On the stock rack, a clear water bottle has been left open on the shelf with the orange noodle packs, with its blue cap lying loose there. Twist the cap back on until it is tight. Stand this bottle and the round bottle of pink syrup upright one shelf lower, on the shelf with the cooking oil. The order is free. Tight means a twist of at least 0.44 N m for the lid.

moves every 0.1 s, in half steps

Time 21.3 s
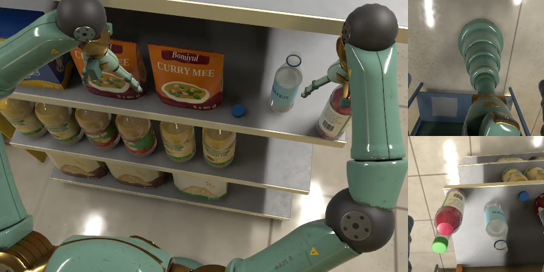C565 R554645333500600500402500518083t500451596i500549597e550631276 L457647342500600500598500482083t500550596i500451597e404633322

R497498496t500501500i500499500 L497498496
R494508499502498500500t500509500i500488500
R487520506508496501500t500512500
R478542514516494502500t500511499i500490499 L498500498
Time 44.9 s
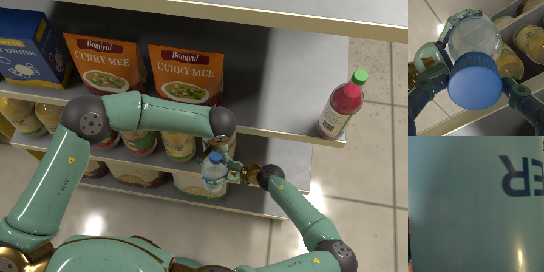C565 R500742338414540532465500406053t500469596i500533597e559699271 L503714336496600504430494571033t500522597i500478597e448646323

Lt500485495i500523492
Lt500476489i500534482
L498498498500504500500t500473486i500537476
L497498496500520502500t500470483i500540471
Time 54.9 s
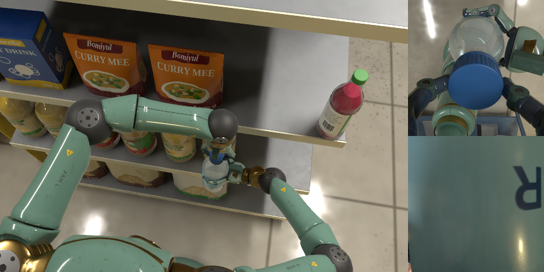C565 R500742338411532534465503406052t500469595i500532597e558703269 L504715335495600504596506472028t500519595i500480596e444658328

R497496496 L498498498500506500500
L497498496498520500500
L497498496498530500500
L496498499500524500500
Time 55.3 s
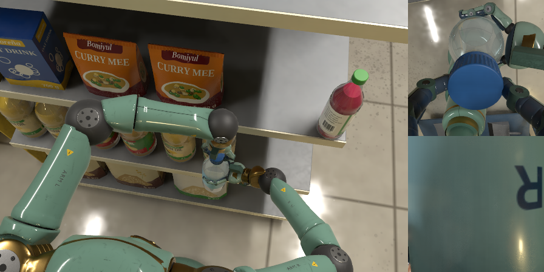C565 R500742338412532534465503406052t500469596i500532596e558703269 L504715335495600504591506460028t500519595i500480596e444658328

L496498499500512500500
hold
L497498496
hold
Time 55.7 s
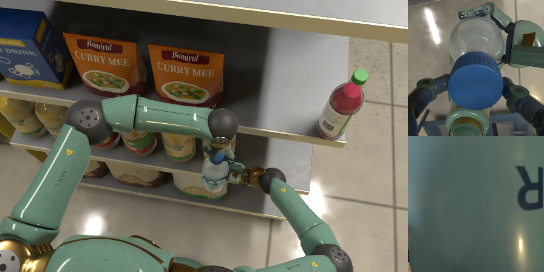C565 R500742338412532534465503407052t500469596i500531596e558703269 L504715335495600504591506458028t500519595i500480596e444658328

hold
L495498497500520500500
L495498497498534500500
L497498496498528500500
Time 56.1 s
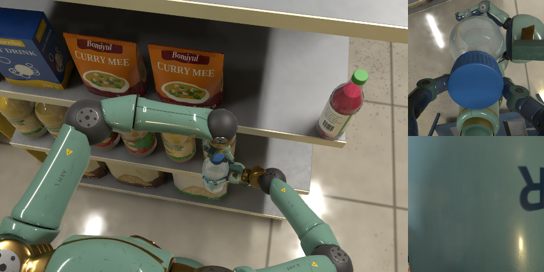C565 R500742338412532535465503407051t500469596i500531596e558703269 L504715335496600504584506447028t500519595i500480596e444659328

R498496498500494500500
hold
hold
L496498499500520500500
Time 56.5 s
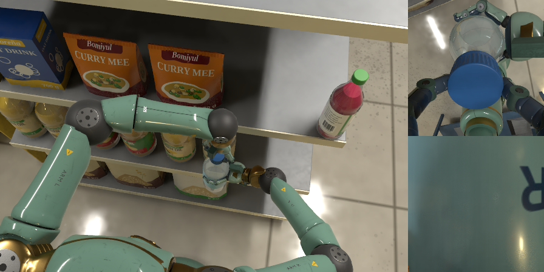C565 R500742338411531534465503406051t500469595i500531596e558703269 L504715335496600504584506445028t500519595i500480596e444659328

L496498499498534502500
L498498498498528502500
L498498498
hold
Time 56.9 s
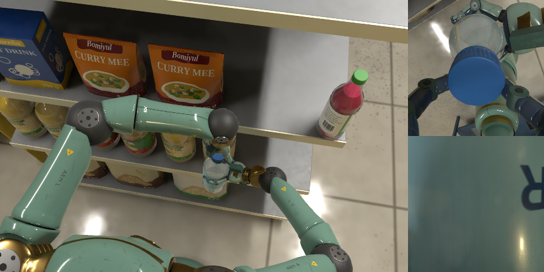C565 R500742338411531533466502406051t500469596i500531596e558703270 L504715335495600504574506433027t500519595i500481596e444659328

hold
Lt500483494i500526489
Lt500501500i500501500
Lt500502500i500498500
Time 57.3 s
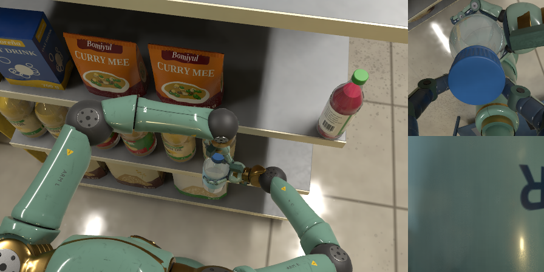C565 R500742338411531533466502406051t500469596i500531596e558703270 L504715335495600504574506433030t500521596i500480597e444659328

Lt500504500i500496500
Lt500509500i500489500
Lt500516500i500483499
Lt500511501i500487500
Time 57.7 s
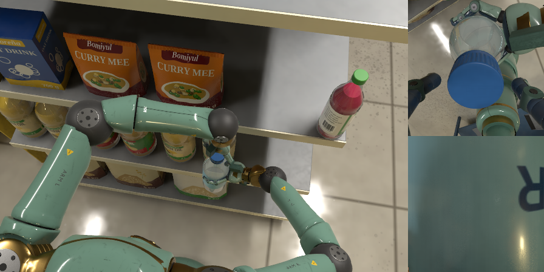C565 R500742338411531532467503406051t500469596i500531596e558703270 L504715335495600504573506432048t500530596i500471597e444659328

R498498498500502498500 Li500493500
Li500499500
R497496496500502500500
hold
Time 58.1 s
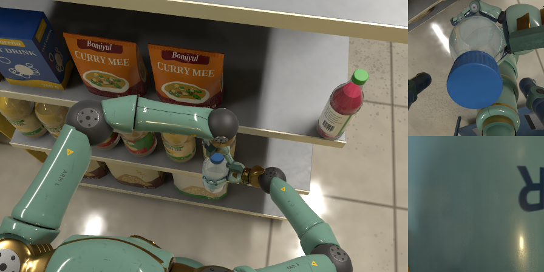C565 R499742338411531533466503406051t500469596i500531596e558703270 L504715335495600504573506432061t500536597i500464597e444659328

hold
hold
L496496499
L496488499e504492497
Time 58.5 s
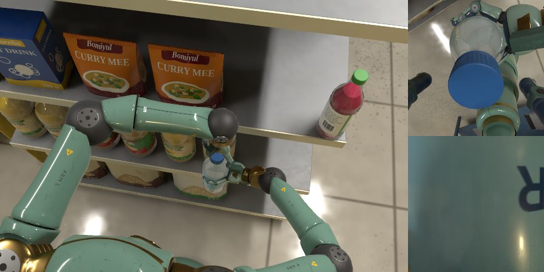C565 R500742338411531533466503406051t500469596i500531596e558703269 L504715336495600504573506432060t500536597i500465597e444659328

L495474497e501482496
R500496500500502498500 L488466498
R504496499500504498500 L470464503
R521492503500508498500 L444476507500498498500
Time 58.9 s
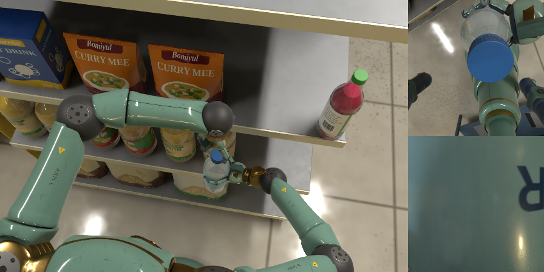C565 R501742338412532535464503407051t500469596i500531596e558702269 L500709336495600504574506432060t500536597i500465597e441655329

R546484511500518498500 L421496510502492498500
R571478517498528498500 L405522511502478500500
R592474520495534497500 L398548510502462500500
R598472521495536497500 L398566506502448498500
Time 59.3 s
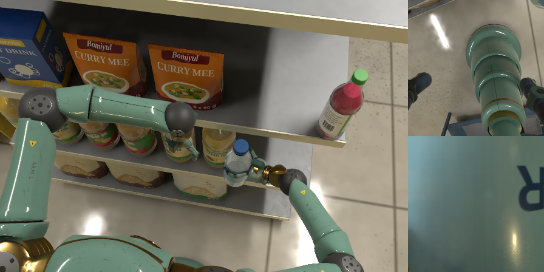C565 R517738343422534552445502416051t500469596i500531596e562698264 L481715339496600504586506449060t500536597i500465597e424654332

R599472523495538497500 L397574504504438497500
R582476520498532498500 L397580504504434497500
R559482513498522498500 L397582504504434497500e429532497
R533488507498514498500 L399580503502436498500
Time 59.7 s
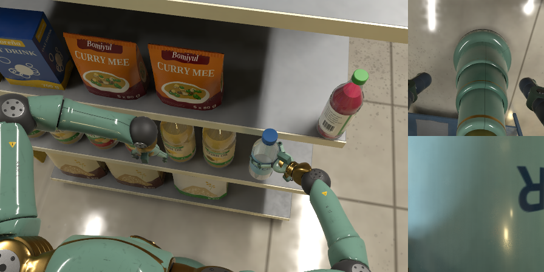C565 R534734347434536566430501429051t500469596i500531596e564693261 L459733340495600504600505494060t500536597i500465597e407660333

L404574505502438498500
L419564502502448500500
L441546501502462500500
L465526499502478500500
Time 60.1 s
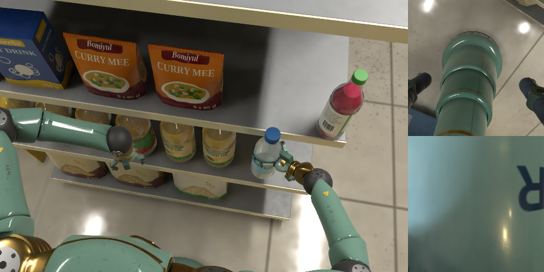C565 R534734348435537567428500430051t500469596i500531596e564693260 L445745341495600504596504528060t500536597i500465597e395667330

hold
L496500499
hold
hold
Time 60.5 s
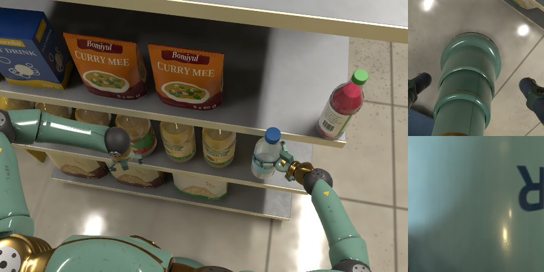C565 R534734348435536567428500430051t500469596i500531596e564693260 L444745341495600504595504530060t500536597i500465597e393668330

R497498496 L498500498
R497504496e501508504 L498508498e498516500
R498514498e501518504 L498516498e494532499
R498522498e501530504 L497524496e491544497
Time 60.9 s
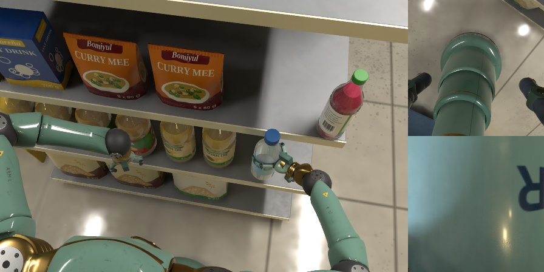C565 R534736348435537567428500430051t500469596i500531596e565695261 L444747341495600504595504529060t500536597i500465597e393671330

R498530498e498538502 L498532498e492552499
R497538496e498544502 L498540498e494558499
R499546496e499548504 L498548498e494562499
R497550496e497552505 L497552496e496566499
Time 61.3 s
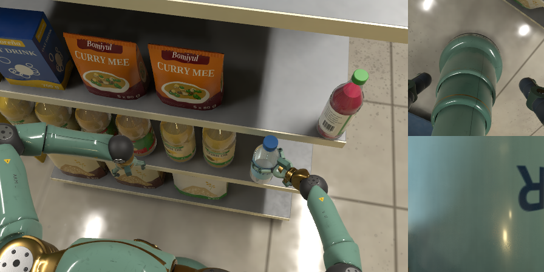C565 R534746347435537567429500430051t500469596i500531596e564703260 L444758341495600504596504529060t500536597i500465597e391683329

R498542498e499546504 L498544498e496556501
R498538498e501544504 L498540498e496552501
R500542498e501546504 L498544498e496556501
R497544496e501548504 L498546498e496558501
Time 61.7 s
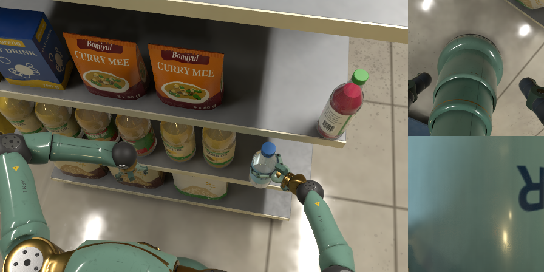C565 R534756348435537567429500430051t500469596i500531596e564713261 L444767341495600504595504529060t500536597i500465597e390695329

R498540498e500546502 L498544498e496556501
R498538498e500544502 L497540496e496552501
R497540496e501544504 L497540496e498552502
R499542496e501546504 L498544498e498554502
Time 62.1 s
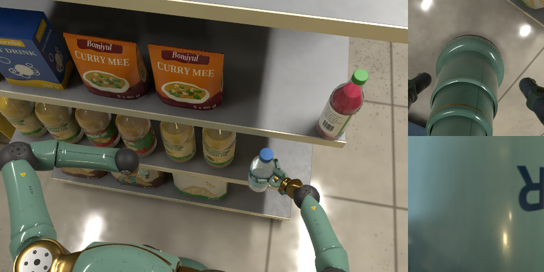C565 R534765348435537567429500430051t500469596i500531596e565723261 L444777341495600504595504529060t500536597i500465597e389707329

R500540498e501544504 L500542498e498554502
R498536498e501542504 L500538498e498550502
R498538498e501542504 L498542498e498552502
R497538496e501542504 L498542498e496552503
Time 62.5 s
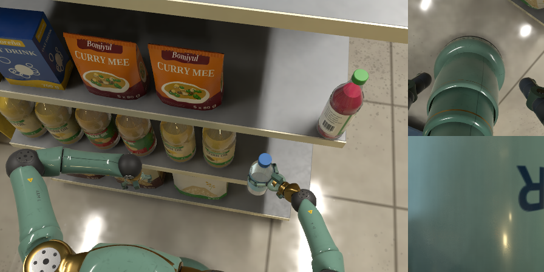C565 R534774348435537567428500430051t500469596i500531596e565732261 L444786341495600504595504529060t500536597i500465597e388718330

R499538496e501542504 L498542498e498552502
R500536498e501542504 L498538498e498550502
R498538498e501542504 L498540498e498552502
R497536496e503540504 L498538498e498550502
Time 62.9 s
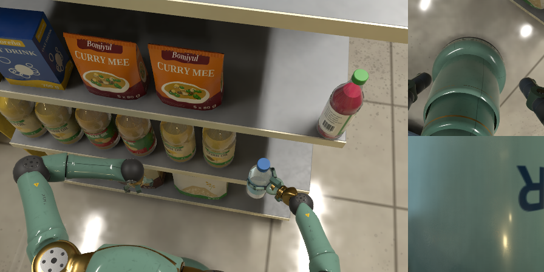C565 R534783348435537567429500430051t500469596i500531596e565741261 L444795341495600504595504529060t500536597i500465597e387729330

R499540496e501542504 L498540498e498552502
R498536498e501542504 L498538498e498550502
R498536498e501542504 L498540498e498550502
R498536498e503540504 L498540498e498552502
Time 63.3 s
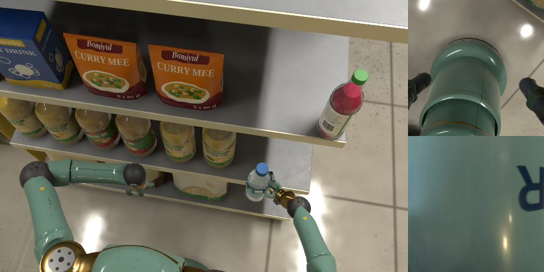C565 R534792348435536567429500430051t500469596i500531596e566749261 L444803341495600504596504529060t500536597i500465597e386739330

R500538498e503542504 L498540498e498556502
R499540496e503544504 L498542498e498558500
R497540496e502542502 L500540498e498558500
R498532498e502538502 L500534498e496554501
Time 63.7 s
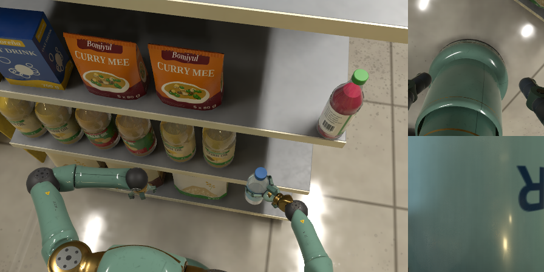C565 R534801348435536567429500430051t500469596i500531596e566758261 L444812341495600504596504529060t500536597i500465597e386751330

R500524498e504534501 L498526498e496548501
R500514498e504524501 L498518498e496538501
Le498524498
hold
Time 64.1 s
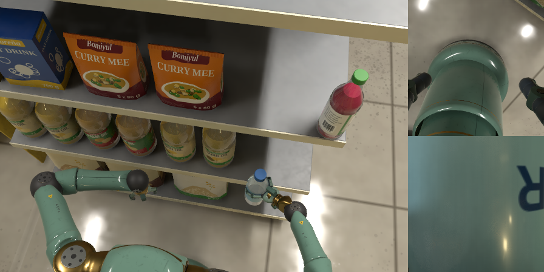C565 R534803348435536567428501430051t500469596i500531596e567763261 L444815341495600504595504529060t500536597i500465597e385759330

hold
hold
hold
hold
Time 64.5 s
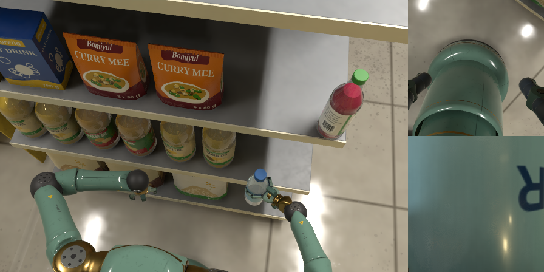C565 R534803348435536567429501430051t500469596i500531596e567763261 L444815341495600504595504529060t500536597i500465597e385760330

R500502502500506500500
R501508508500514500500
R502514516500524500500
R501518522500532500500
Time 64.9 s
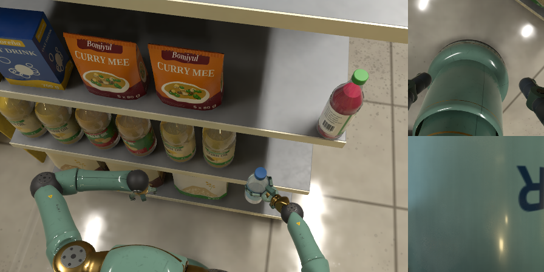C565 R535806351444536575420500440051t500469596i500531596e566765261 L444815341495600504595504529060t500536597i500465597e385760330

R502520526500536500500
R504522528500538500500
R505522530500540498500
R505522530500540498500
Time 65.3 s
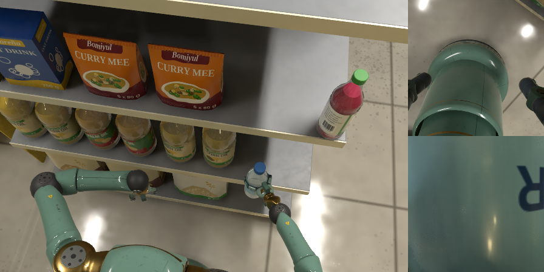C565 R536811358467536587406501465051t500469596i500531596e564769263 L444815341495600504595504529060t500536597i500465597e385760330

R505522530500540500500
R504522528500540500500
R505522530500540500500
R505522532500538500500
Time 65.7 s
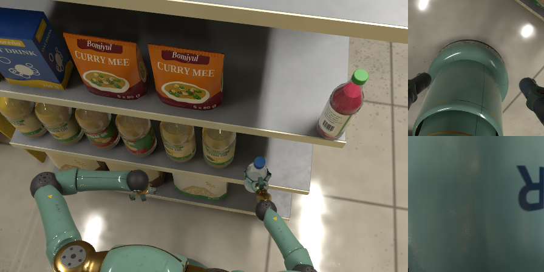C565 R538816364490536593401500489051t500469596i500531596e561775269 L444815341495600504595504529060t500536597i500465597e385760330

R504522538500532500500
R503520546500526500500
R505518558500516500500
R506516564
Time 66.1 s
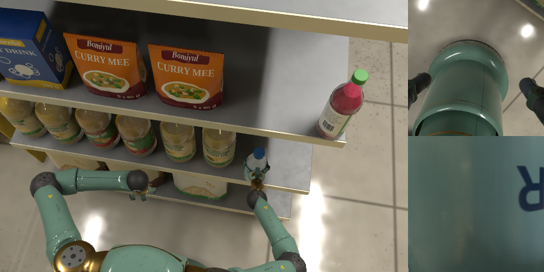C565 R540821374508536593400500508051t500469596i500531596e554782278 L444815341495600504595504529060t500536597i500465597e385760330

R504516554500502500500
R502516538
R501516518
R499516504
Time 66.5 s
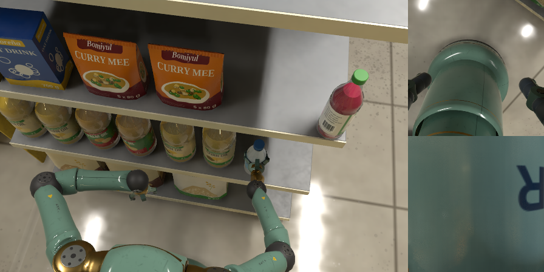C565 R540826383509536593400500509051t500469596i500531596e547785285 L444815341495600504595504529060t500536597i500465597e385760330

R500512498
R500508498
hold
R499502496
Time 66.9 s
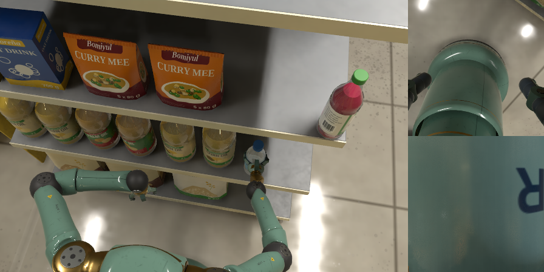C565 R540827383509535593400500509051t500469596i500531596e546787286 L444815341495600504595504529060t500536597i500465597e385760330

L500500500
hold
R502504498t500526495i500462485
Rt500509500i500485499
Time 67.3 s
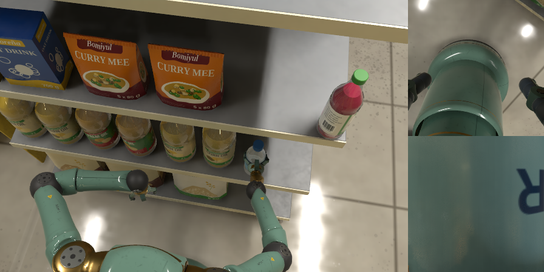C565 R540827383509535593400500509052t500469596i500531596e545787286 L443815341495600504595504529060t500536597i500465597e385760330

Rt500499500i500501500
Rt500497500i500502500
R500502498t500496500i500504500
Rt500486500i500515500
